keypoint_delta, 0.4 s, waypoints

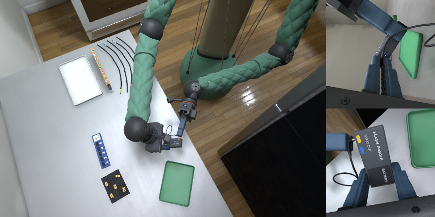R 19 916 206, 53 85 -4, -8 0 -100, 35. L 71 891 241, -30 6 -95, 20 98 0, 5. Camera 1002, 0 93 37, 100 0 0

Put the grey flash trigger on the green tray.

R500500501498500490500500510 L499500488500496500502504500
